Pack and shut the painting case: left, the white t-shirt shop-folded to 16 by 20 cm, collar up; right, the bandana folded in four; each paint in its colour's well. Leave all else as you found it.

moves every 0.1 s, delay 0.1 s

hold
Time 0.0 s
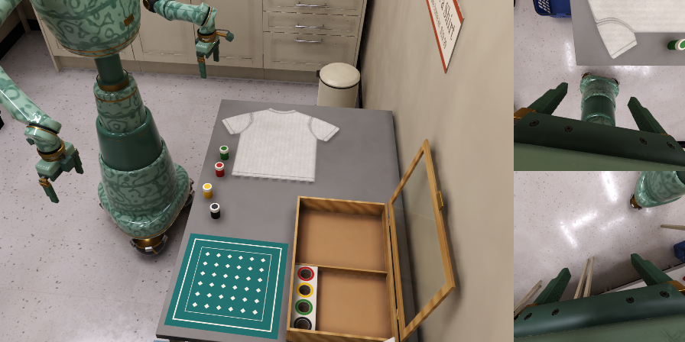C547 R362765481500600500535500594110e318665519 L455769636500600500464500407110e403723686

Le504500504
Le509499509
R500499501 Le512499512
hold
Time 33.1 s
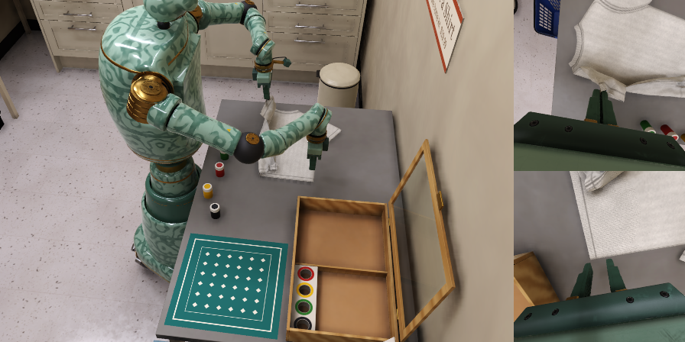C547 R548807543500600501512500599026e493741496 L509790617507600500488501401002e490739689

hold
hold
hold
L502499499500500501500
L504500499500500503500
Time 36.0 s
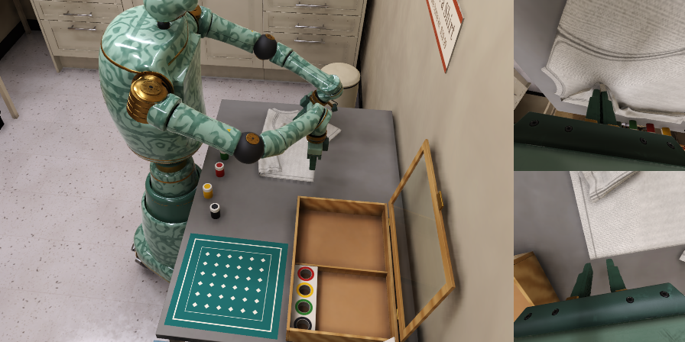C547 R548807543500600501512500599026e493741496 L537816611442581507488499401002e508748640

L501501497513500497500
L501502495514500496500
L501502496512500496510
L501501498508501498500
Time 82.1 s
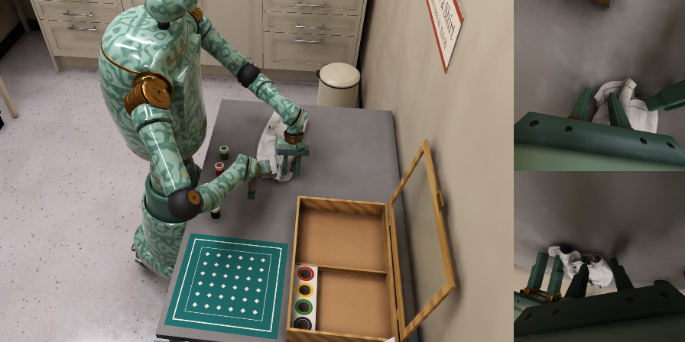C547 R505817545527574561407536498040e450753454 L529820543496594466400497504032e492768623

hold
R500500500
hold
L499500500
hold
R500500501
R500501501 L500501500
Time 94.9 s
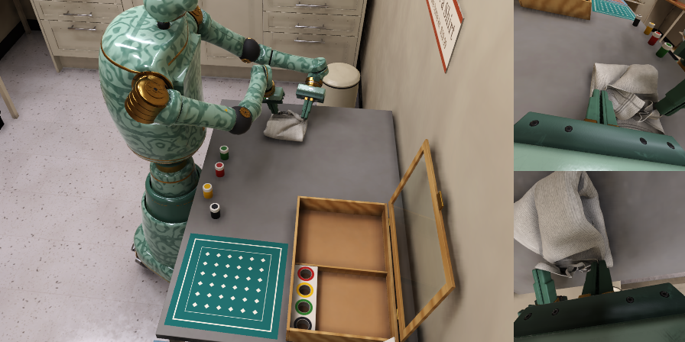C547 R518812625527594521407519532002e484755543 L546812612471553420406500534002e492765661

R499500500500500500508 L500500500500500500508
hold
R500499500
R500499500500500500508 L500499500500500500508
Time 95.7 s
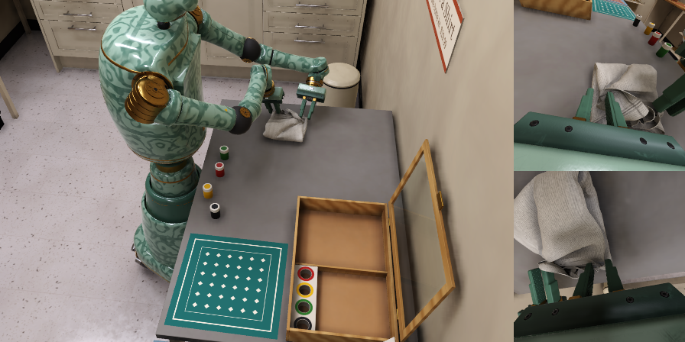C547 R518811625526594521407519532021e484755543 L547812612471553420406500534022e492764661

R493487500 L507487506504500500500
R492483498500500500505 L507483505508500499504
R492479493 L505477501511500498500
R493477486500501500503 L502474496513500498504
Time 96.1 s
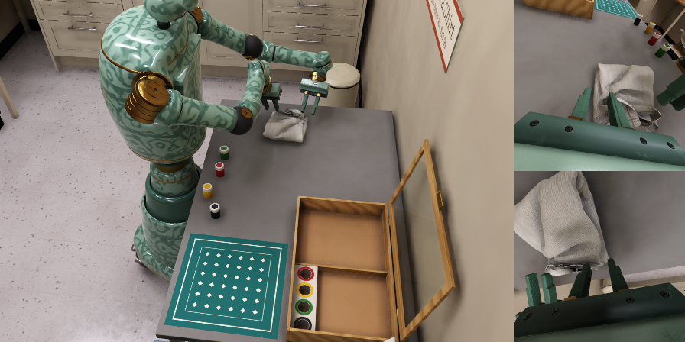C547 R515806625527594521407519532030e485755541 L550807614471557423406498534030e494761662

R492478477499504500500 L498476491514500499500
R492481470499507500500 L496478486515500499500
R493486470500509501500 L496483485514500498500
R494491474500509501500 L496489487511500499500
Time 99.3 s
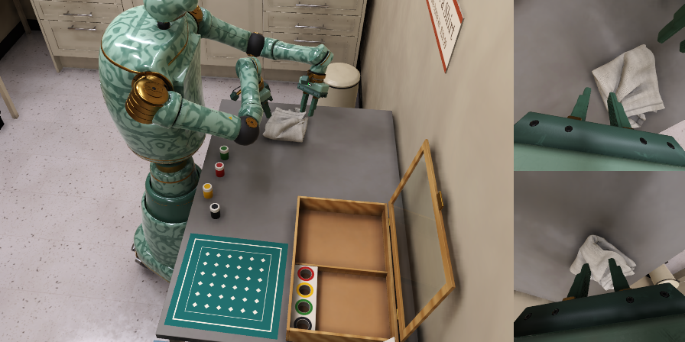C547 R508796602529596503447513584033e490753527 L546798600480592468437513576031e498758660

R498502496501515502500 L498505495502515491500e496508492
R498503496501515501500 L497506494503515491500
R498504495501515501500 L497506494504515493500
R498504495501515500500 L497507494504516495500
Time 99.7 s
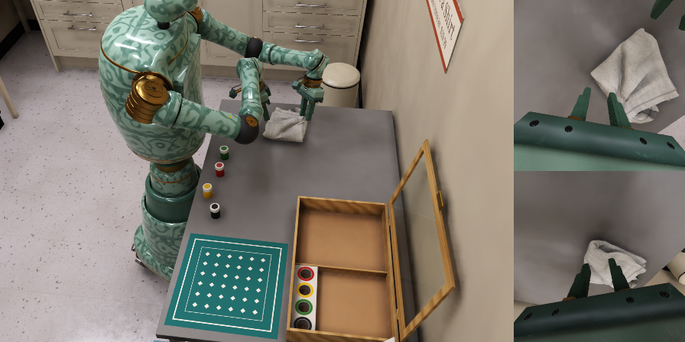C547 R508798600526596498467511594033e490753528 L545800598486596475458517589031e497761657

R498505495502515500500 L497507495504517498500
R498506496503515500500 L497507495504517499500
R499507497503515499500 L498508495505518499500
R499509497502515499500 L497509495505518499500
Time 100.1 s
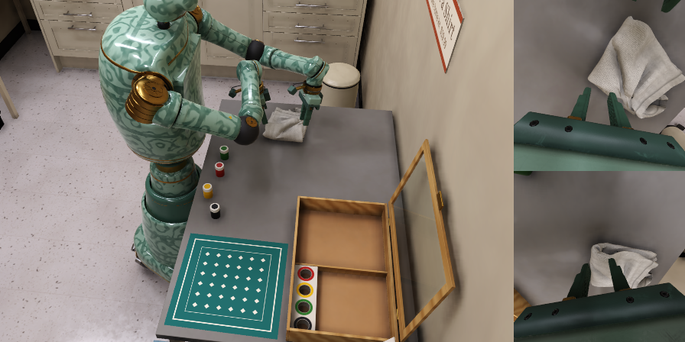C547 R507800598525597495490507599033e489753528 L544804595484598485483512598031e498761652

R498510497502514499500e495508499 L497509495505517500500
R498510497503514499500 L497510496504517500500
R498509497503514499500 L498509496504515499500
R498509497502512500500 L498508496504514499500
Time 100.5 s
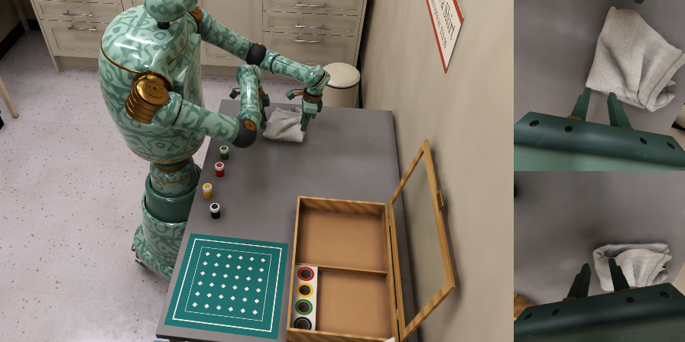C547 R507805597526596494512503599033e488756527 L543808593482598496509505599031e500761645

R499508498502510500500 L498507497503512499500
R500506499502508499500 L498506497502510499500
R499504499501506499500 L499505499502507500500
R499503499500504500500 L499503499502504500500
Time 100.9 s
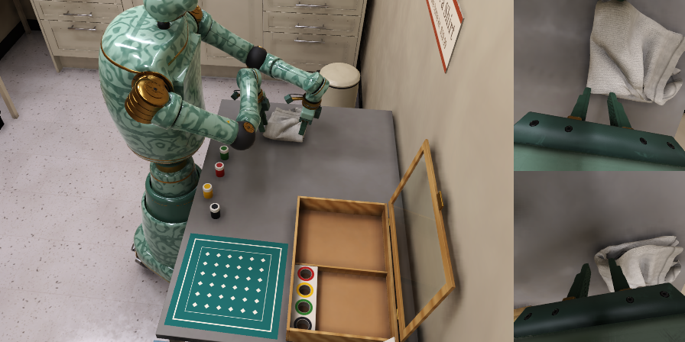C547 R506808596525597493526500597033e487758527 L542811592483599504526501597031e500761641

R499502500500502500500 L499501499501502500500
hold
hold
R500499500
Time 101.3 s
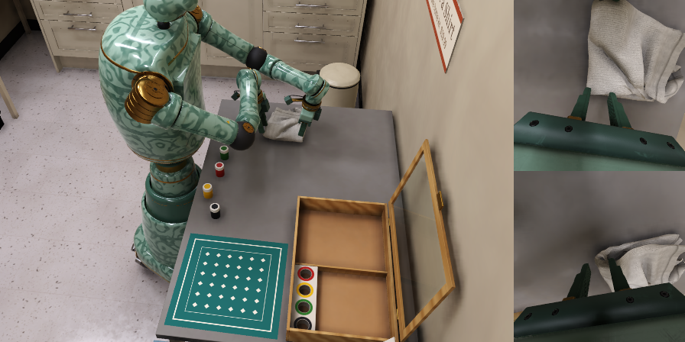C547 R506809596525597492529500596033e486758527 L542812592483598506529500596031e500761640

hold
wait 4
R501503500 L499502501
R502506500 L498504501
R503509500 L497506502
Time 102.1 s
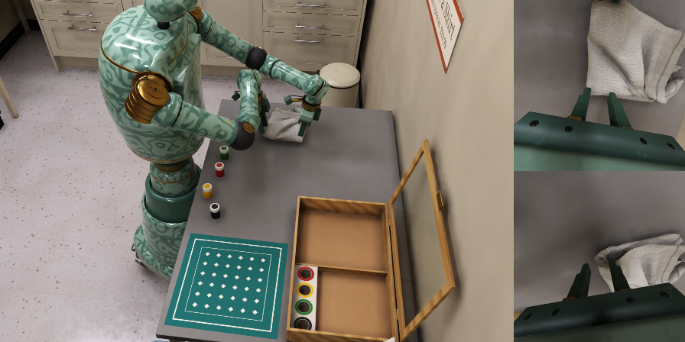C547 R507810596525597492529500596033e486758527 L542813592483598506529500596031e500761640

R504511500 L497507502499500499500
R505512500501500500500 L496508502
R505511500 L496508502
R504509499 L497506501500500500497
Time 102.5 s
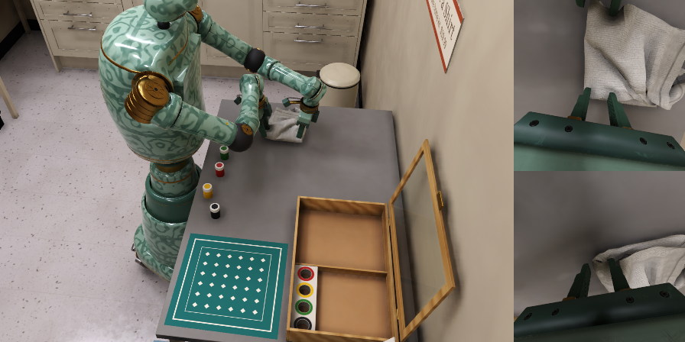C547 R509815596525597493529500596033e485760528 L541816593484599505529500596031e498764641

R503507499 L498505501
R501504500 L499503501
hold
hold
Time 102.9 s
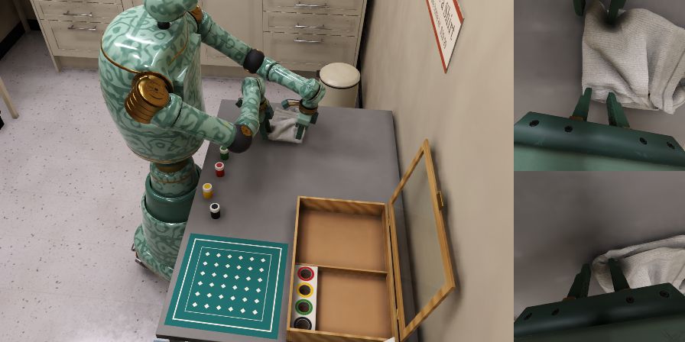C547 R510817596525597493529500596033e484761528 L540818593484599505529500596028e497765642

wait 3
R500500500 L499500500
L499501500
R500501500 L499502500
R500502500 L499502500
R500502500 L499502500
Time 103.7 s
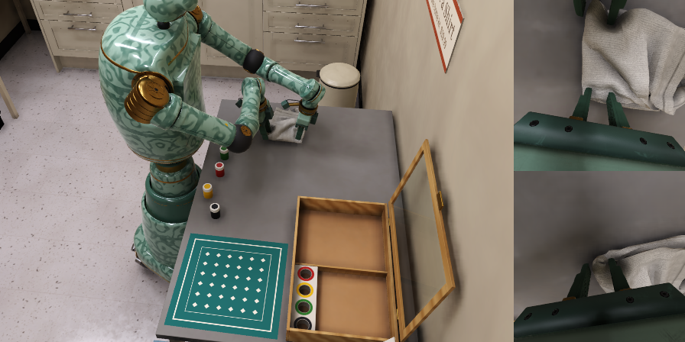C547 R510818596525597493529500596033e484761528 L540818593484599505529500596028e497765642

R500501500
R500501500 L500501500
R500502499
hold
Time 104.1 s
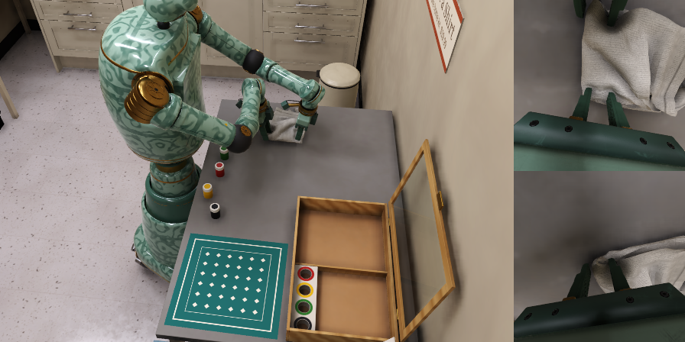C547 R510818596525597493529500596033e484762528 L540819593484599505529500596028e497765641

L499501500
hold
hold
R500500500
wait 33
R500501500 L500501501
hold
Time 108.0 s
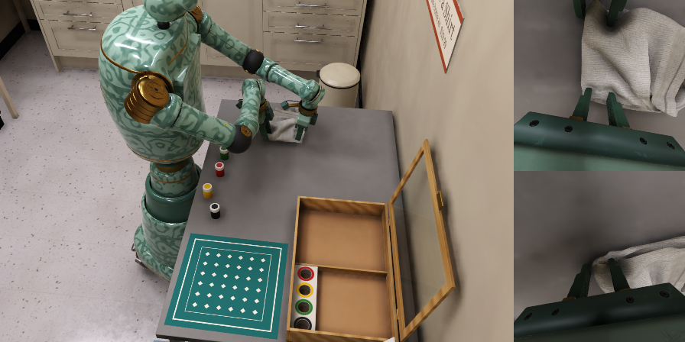C547 R510819596525597493529500596033e484762528 L540819593484599505529500596028e496765641

R500501500 L499501500500500500503
L499502500
R500501500500500500493 L500502500500500500490
L500501501500500500490
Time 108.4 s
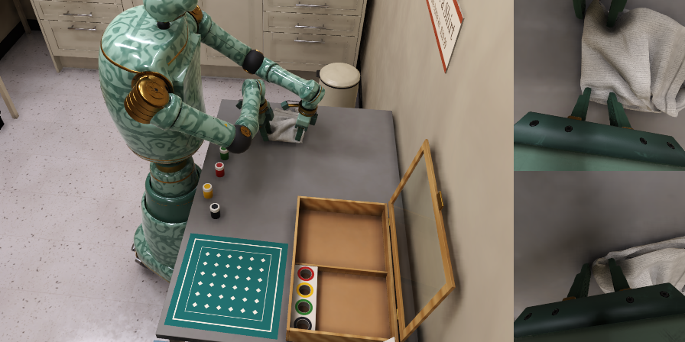C547 R510819596525597493529500596033e483762528 L540819593484599505529500596027e496765641

R500501500500500500493 L499501500500500500495
L499501500
R500501499500500500492 L499501500500500500493
hold
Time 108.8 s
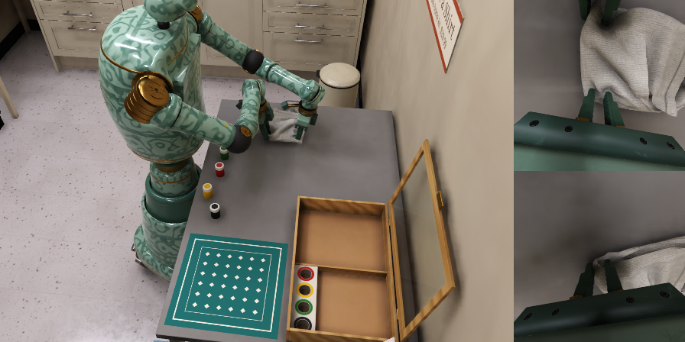C547 R510819596525597493529499596013e483762528 L540819593484599505529500596011e496765641

R501502499499500500495 L500502500500500500497
hold
R500501500
hold
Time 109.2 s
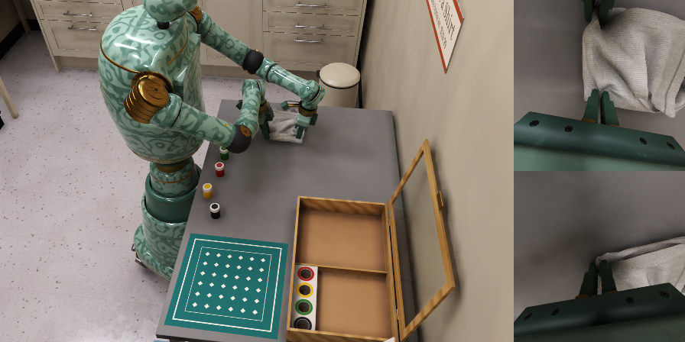C547 R510819596525597493529500596008e483762528 L540819593484599505529500596006e496765641

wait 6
R500502499
L499502501
R500501499
hold
L500501500
hold
hold
hold
L500502500
hold
R501502499
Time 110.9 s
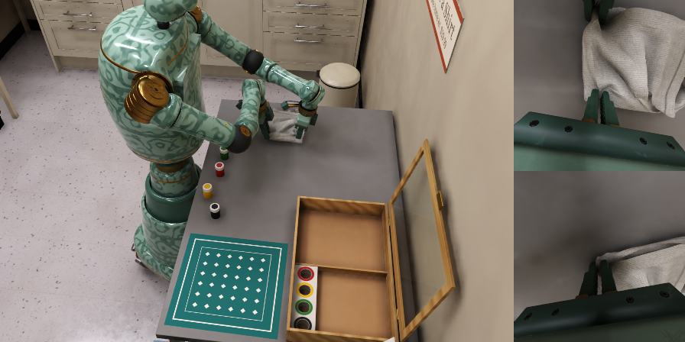C547 R510819596525597493529500596008e483762528 L540820593484599505529500596007e496765641

hold
hold
R500501500
hold
R500502499
hold
hold
hold
hold
hold
hold
hold
R500501499
hold
hold
R500502500
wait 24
R500501499 L499501501
R500498500 L500498501
R501495501500499501500 L500495501500499500500
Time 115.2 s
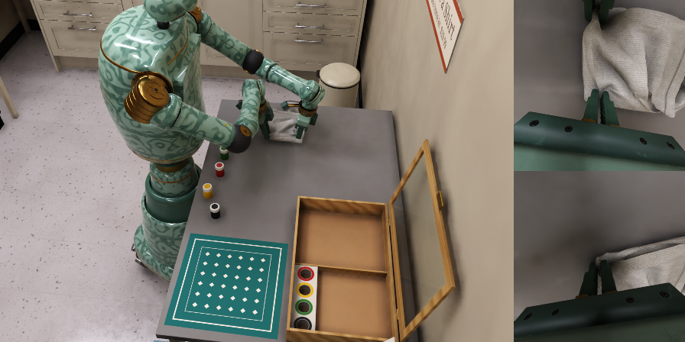C547 R510819596525596493529500596008e483762528 L540819593484599505529500596006e496765641

R501490503500497500500 L500490502500497500495
R500485505500496500500 L501485503500496500500
R500480506500496500500 L501480504500496500500
R501476507500495500500 L501476504501495500500
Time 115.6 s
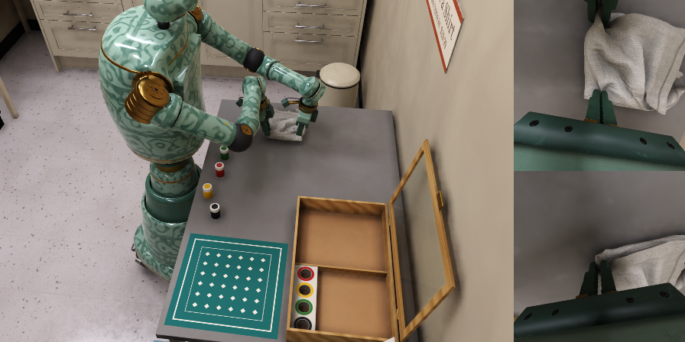C547 R511815597525597493525500597007e485760528 L540815594484599504525500597002e497764643

R501474507500495500500 L501474504501495500500
R501473507500496500500 L501473504500496501500
R502473508 L502472505500499501500
R502472509500501500500 L502472505
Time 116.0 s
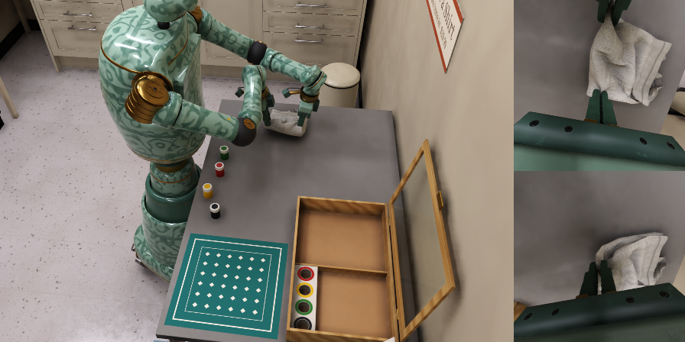C547 R511804600525597495519500598007e488755530 L541804596483599503519500598002e501759647

R501472509500503500500 L501472505500502500500
R501473508500503500500 L501472505500503500500
R502472508500502500500 L502472505500503500500e510476510
R502472506500502500500 L502473504500502501500e510475509
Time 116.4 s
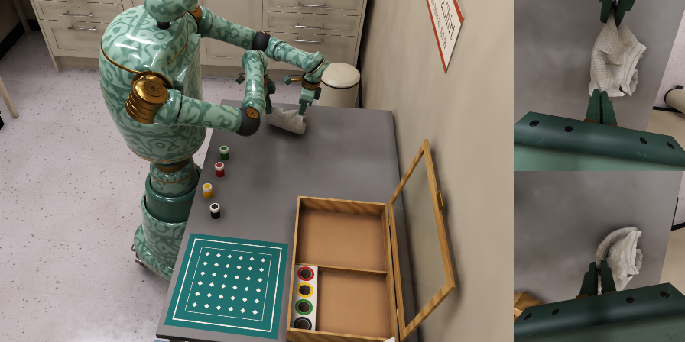C547 R512792604525597495521500598007e491748534 L541792598484599504521500598002e505750652

R501472504500502500500 L501472503
R501473502500502499500 L500472501500501500500
R501472500 L500472499500501499500
R500472498499499498500e508470498 L500473498500500499500e507474504
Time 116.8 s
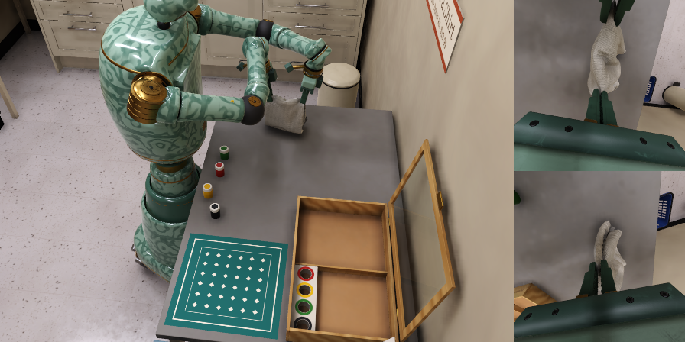C547 R513780606526596494524500597007e494739537 L542780600484599504524500597002e509740655

R500472496499499497500e508468496 L501472496500499498500e506473503
R500473494499499497500e507469494 L501472495499499498500
R500474493500499498500e506469493 L500474494499499499500
R500475493500499498500 L499476494500499499500
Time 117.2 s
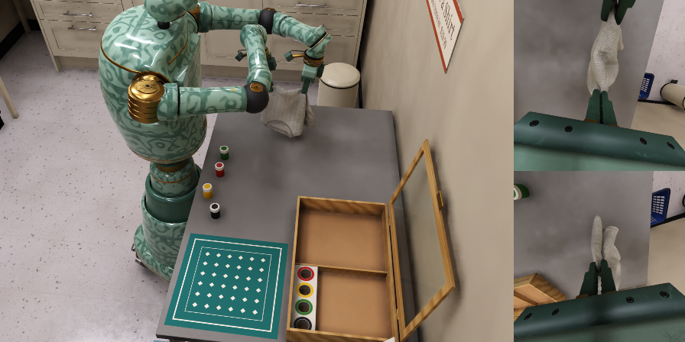C547 R513768604529595494522500597007e497726535 L543768598486599504523500597002e511729656

R499478493500499498500 L499479494500499499500
R499482493 L499482495500499499500e503479499
R500487495499500499500 L500487496
R500491496499500499500e501488496 L500491497
